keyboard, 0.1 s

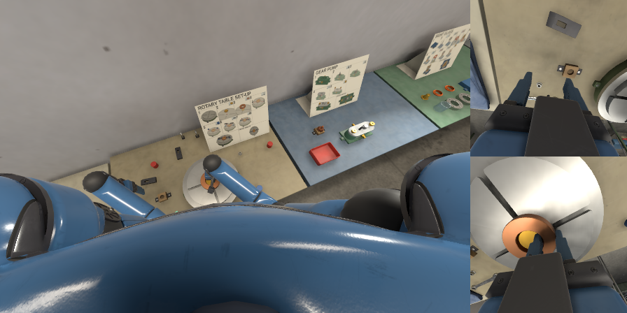R -95 805 243, -1 100 1, 100 1 5, 29. L -486 762 154, 0 100 0, 92 0 38, 65. Base. Camera 899, 0 91 42, 100 0 0

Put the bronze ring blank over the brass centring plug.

R> z13
